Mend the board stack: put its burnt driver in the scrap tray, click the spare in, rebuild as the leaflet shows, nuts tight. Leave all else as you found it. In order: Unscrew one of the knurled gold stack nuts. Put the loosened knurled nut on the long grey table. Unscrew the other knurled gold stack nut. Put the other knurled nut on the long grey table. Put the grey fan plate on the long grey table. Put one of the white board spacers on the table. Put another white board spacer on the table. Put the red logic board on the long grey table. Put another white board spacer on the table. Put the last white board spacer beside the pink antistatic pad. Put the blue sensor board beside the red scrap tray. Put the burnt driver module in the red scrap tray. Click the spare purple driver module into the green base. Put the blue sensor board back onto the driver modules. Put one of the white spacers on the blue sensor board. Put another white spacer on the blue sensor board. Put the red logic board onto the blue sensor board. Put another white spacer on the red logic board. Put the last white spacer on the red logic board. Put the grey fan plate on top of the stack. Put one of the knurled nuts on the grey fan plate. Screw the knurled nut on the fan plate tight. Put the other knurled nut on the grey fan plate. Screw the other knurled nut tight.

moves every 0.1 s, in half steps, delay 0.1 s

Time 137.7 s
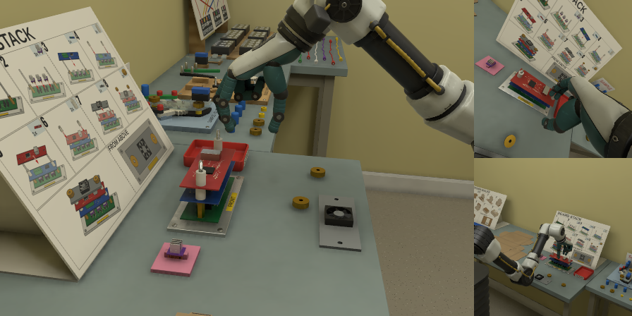C523 R508561430501600500401501516051t515514625i524580626m507579625r490540566l478539560e599556411

R438512537
R465532519
R489544506
R502542498
R504530497
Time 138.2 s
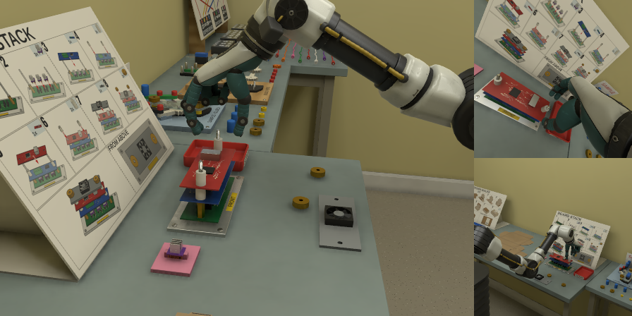C523 R497568437501600500401501516051t515514625i524580626m507579625r490540566l478539560e591548413

R503518495
R502512498
R502504498
hold
hold
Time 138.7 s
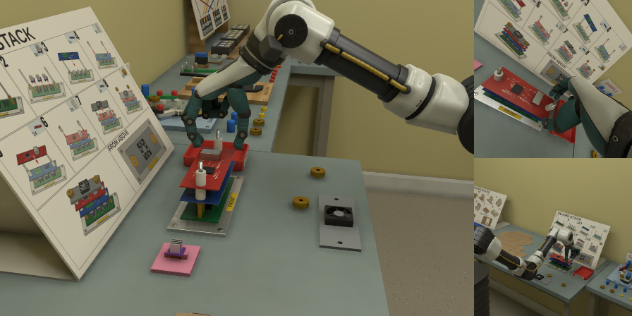C523 R497572436500600500401500516051t515514625i524580626m507579625r490540566l478539560e593550412

hold
hold
hold
R504494497
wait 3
Rt500505500i500495500m500495500
hold
Rt500505500i500495500m500495500
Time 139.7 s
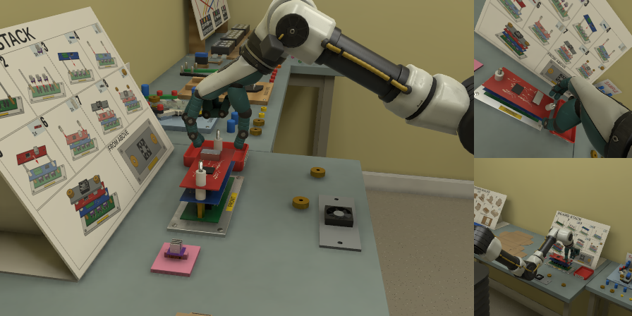C523 R497572436500600500401500516049t515515625i524579626m507579625r490540566l478539560e593550412

Rt500505500i500494500m500495500
Rt500504500i500494500m500495500
Rt500504500i500494500m500495500
Rt500505500i500494500m500495500
Rt500505500i500494500m500495500
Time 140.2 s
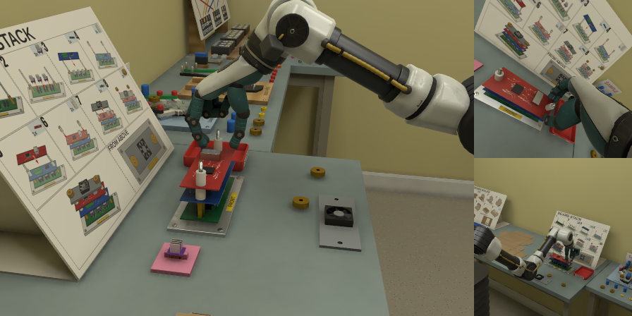C523 R497572436500600500401500516033t515522625i524569626m507570625r490540566l478539560e593550412

Rt500505500i500494500m500495500
Rt500505500i500494500m500495500
Rt500505500i500494500m500495500
Rt500505500i500494500m500494500
Rt500506500i500494500m500494500
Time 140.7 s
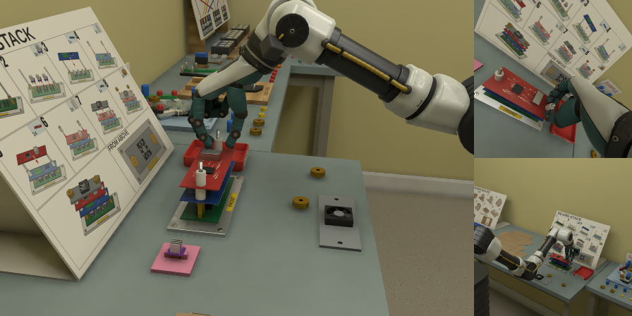C523 R497572436500600500401500516018t515529625i524561626m507563626r490540566l478539560e593550412

Rt500506500i500494500m500494500
Rt500506500i500493500m500494500
Rt500502499i499497499m500498499
Rt500507498i498496498m499497498r500500499l500500499
Rt501512496i498495497m499495497r500500497l501500497
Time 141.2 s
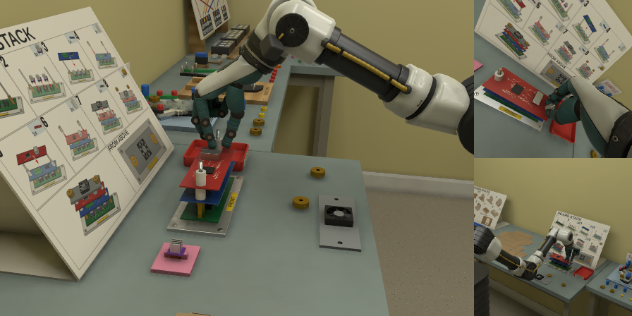C523 R497571436500600500401500516007t515534625i525554627m507557627r490540566l478539560e593550412

Rt501514495i499495497m499493496
Ri499497497r500500497l501501497
R502494500t501515495i499495497m500491496r500500497l501501497
R502488500
R502478500t500512497i499494498m500491497r500500497l500500498
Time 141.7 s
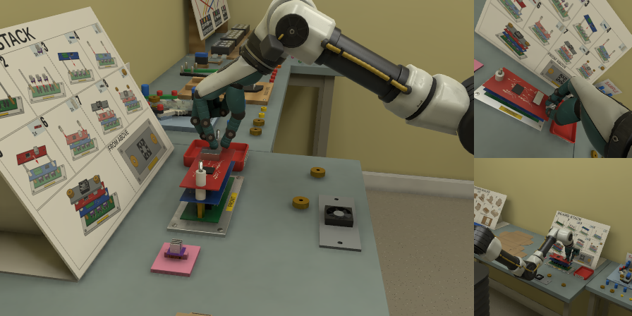C523 R497572436500600500401500516004t516536624i524552626m506557625r490540562l479540556e593550412

R502470500t500513496r500501497l500500498
R502458500t500514496m499490496l500500498
R502442498r500501498l500501498
R516440497r500501498l500501498
R541456492
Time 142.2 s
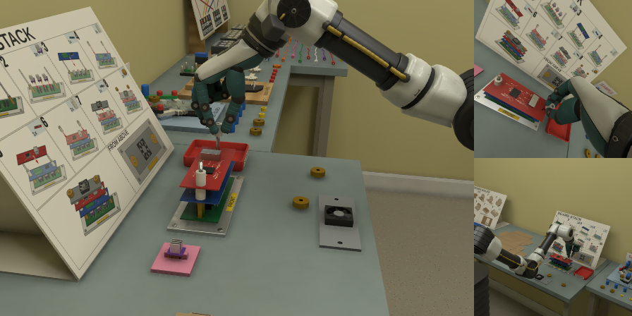C523 R497564436500600500401500516003t516536625i524552626m506557626r490541558l479540553e591548413

R569480486500500502500
R589500484r499501499l500501499
R598518482
R596536482
R586554482
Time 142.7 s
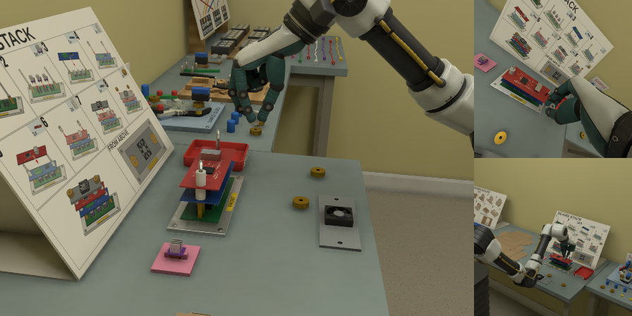C523 R514560434498600501401498517003t516536625i524552626m506557626r490542556l478542551e604556418

R574568485500498500500
R555574489
R535576493
R517568494
R507552496
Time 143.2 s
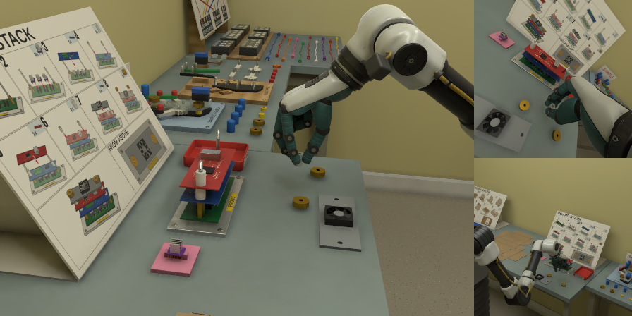C523 R531577431498600501401498516003t516536625i524552626m506557626r490542556l478542551e626566422

R502534498
R502522498
R502514498
R502508500
hold
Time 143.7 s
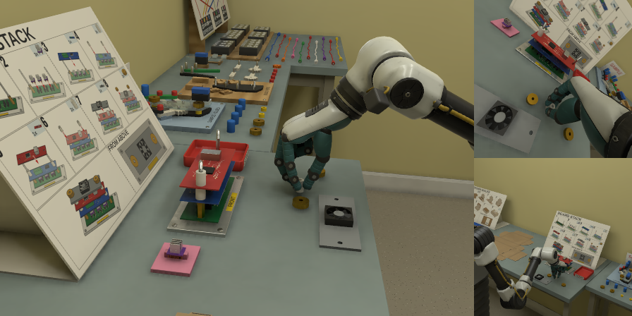C523 R531587430498600501401498516003t516536625i524552626m506557626r490542556l478542551e630568419

R502498498
hold
hold
hold
R502498498t500507498i499498499m500494498
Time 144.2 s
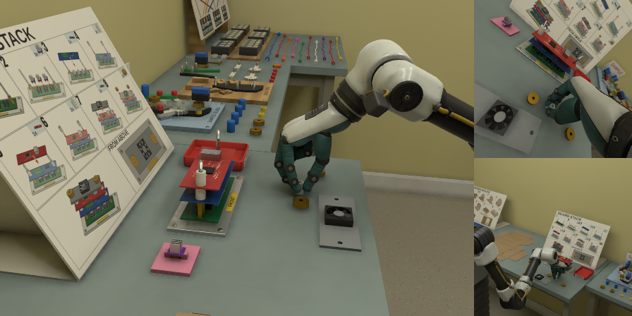C523 R531588430498600501401498516003t516536625i524552626m506557626r490542556l478542551e630568419

Rt500501500i500499500m500499500
Rt500498500i500502500m500502500
R502494500t500496500i500504500m500504500
R502488500t500490499i500514499m500510499r500499502l500499501
R502480498t500489499i500517499m500511498r500498506l501497503
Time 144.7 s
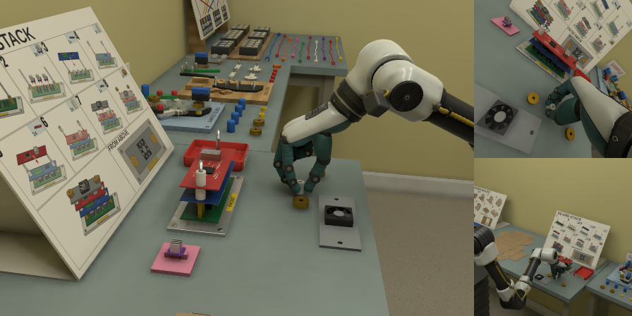C523 R531587430498600501401498516009t515533625i524554626m506560626r490542556l478542551e630568419

R502470498t500494500i500511500m500507499r500499505l500499504
R499460496m500502500l501499503
R488450490t500501500m500499500r500500502l500501504
R476442482i499499500r500500502l501499505
R459436470
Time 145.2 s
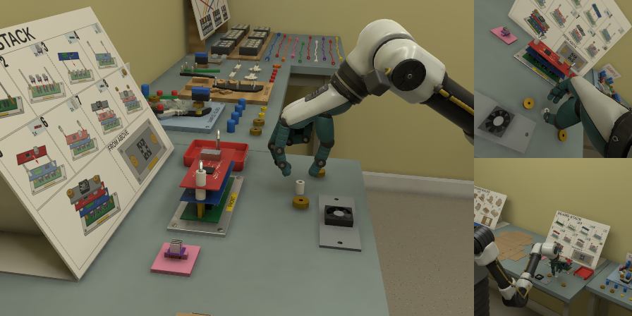C523 R530579429498600501401498516027t515526624i524568625m506568625r490541562l478540556e627567420

R445436460r500500502
R435440454r500500502
R433444453r500500502
R430452449500500498500r500500502
R428462447
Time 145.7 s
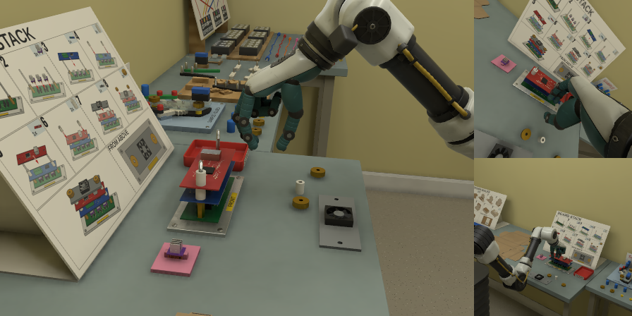C523 R514564419499600500401499516027t515526624i523567625m506568625r490540565l479539560e605562405

R424474446
R421486445
R431500451
R445514460
R468532476
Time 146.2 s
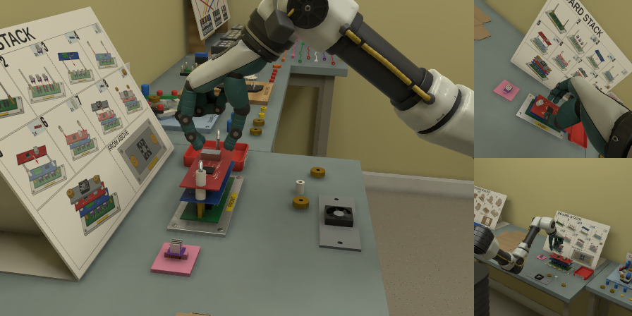C523 R495561407500600500401500516027t515526624i523567625m506568625r490540566l479539560e588550390

R492544489
R502542500500502500500
R504530501
R502516500
R502510498
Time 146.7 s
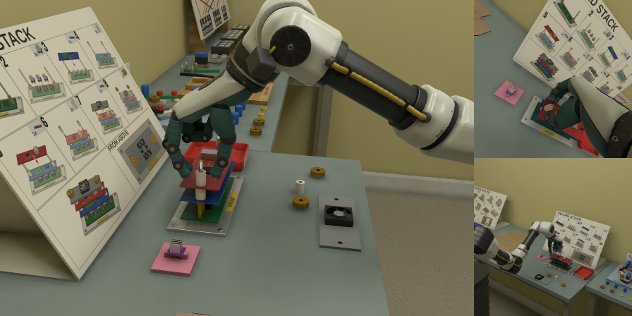C523 R492571405500600500401500516027t515526624i523567625m506568625r490540566l479539560e589550388

R502502498
hold
hold
Rt500504500i500495500m500496500
hold
Ri500495500m500496500
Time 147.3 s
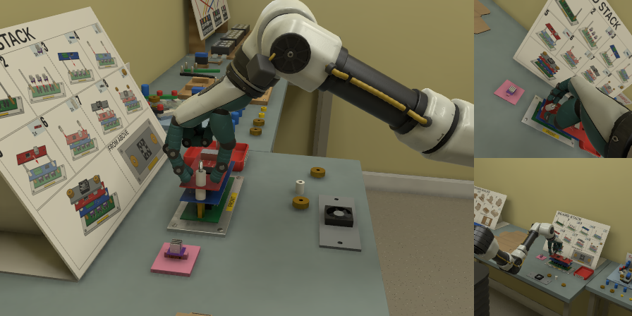C523 R492572405500600500401500516023t516528624i523565625m506566625r490540566l479539560e589551388

Rt499504500i500495500m500496500
Ri500495500m500496500
Rt500504500i500495500m500496500
Rt500504500i500495500m500496500
Rt500504500i500495500m500496500
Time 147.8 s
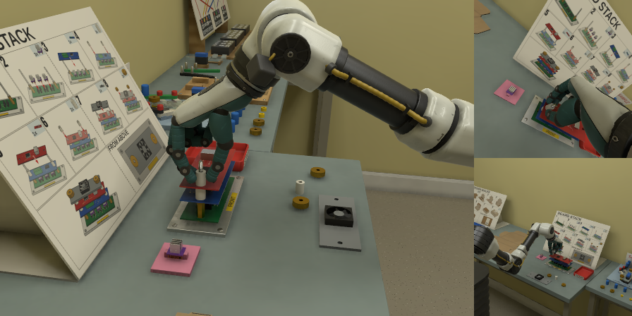C523 R492572405500600500401500516011t515533624i523558626m506560625r490540566l479539560e589551388

Rt500504500i500494500m500496500
Rt500501500i500498499m501500500
Rt501505498i499497498m500498499
Rt501511496i499496497m500496497r500500497l500500498
Rt501514495i498494497m499494497l501500497
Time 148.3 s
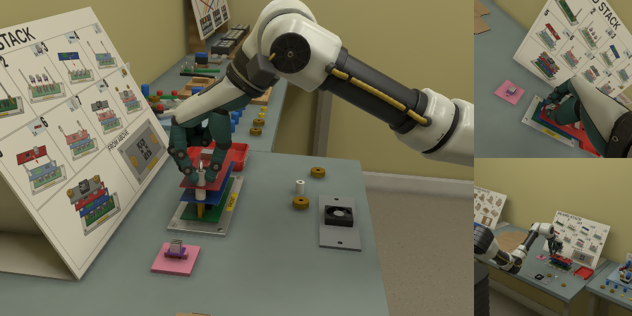C523 R492572405500600500401500516007t515535624i524555625m506558625r490540566l479539560e589551388

R502490500t501512496r500500497
R502484500r500500497l501501497
R502474500
R502464500i499495499r500500497l500500498
R502448500r500501497l500500498
